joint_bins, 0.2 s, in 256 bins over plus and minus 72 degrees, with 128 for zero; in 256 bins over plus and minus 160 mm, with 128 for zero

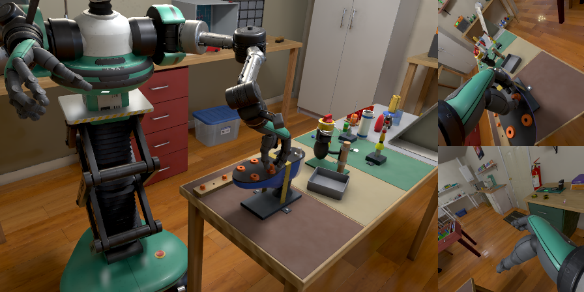R joints 62 64 -35 133 -141 78 -60, 526 -187 409, 63 56 -54, 70 -72 6, 96, tips 15 -12 123, 21 106 124, 4 106 125, -13 107 122, -28 104 102. L joints 99 36 -101 79 68 -107 132, 565 274 172, 0 0 -100, 2 -100 0, 20, tips 15 -29 124, 24 -64 125, 6 -65 125, -10 -41 66, -21 -39 59. Torso joints 265. Base. Camera 1136 -254 614, -75 47 -46, 51 86 5

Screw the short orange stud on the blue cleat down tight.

128 128 128 128 128 128 128 255 128 128 128 128 128 128 128 128 128 128 128 128 128 128 128 128 128 128 129 128 128 128 47 127 126 128 128 130 127 128 131 128 128 128 128 128 128 128 128 128 128 128
